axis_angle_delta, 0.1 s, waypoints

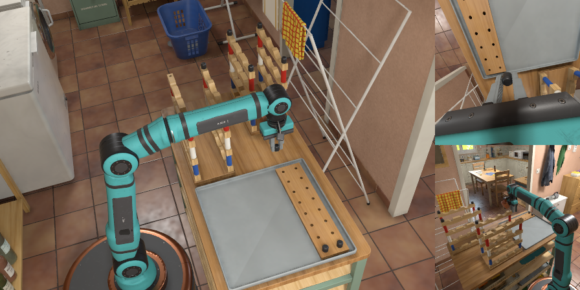R 673 197 1072, 1 0 -100, -94 -33 -1, 20. Base. Camera 610 -987 2300, -9 70 -71, 100 4 -8

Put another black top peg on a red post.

position: -2.3 2.9 2.3; rotation: -0.18 0.35 -0.92 0.5; gripper: 0.1
base: 0.0 0.1 0.0
